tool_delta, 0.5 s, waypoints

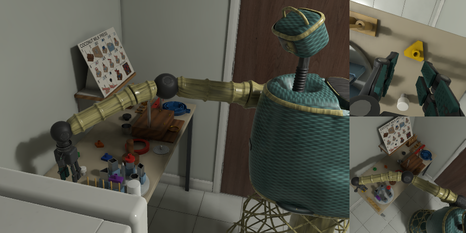R -432 911 1173, 2 100 5, -96 1 27, 44. Camera 1005, 1 46 89, 100 -2 0

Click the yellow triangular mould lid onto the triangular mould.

R505512519499507511500
